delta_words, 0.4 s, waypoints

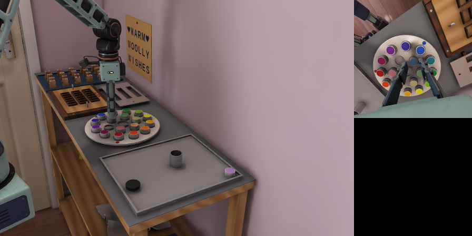R -213 509 1088, -1 100 0, -26 0 97, 36. Camera 568, 1 44 90, 100 -3 0

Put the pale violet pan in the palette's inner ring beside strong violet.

R right 109 up 7 near 86 ccw 4
